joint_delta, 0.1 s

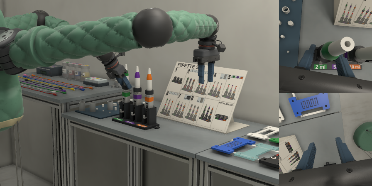R joints 123 70 -122 101 -80 87 -67, 731 -546 274, 0 0 -100, -100 -7 0, 46. L joints 98 29 -106 117 54 -73 -89, 749 -25 172, 57 -6 -82, -10 -99 0, 45. Torso joints 708. Camera -619 -1731 591, 64 74 -20, 76 -65 0

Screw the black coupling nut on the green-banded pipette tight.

R501500500501500501501500 L489447515464533349702500
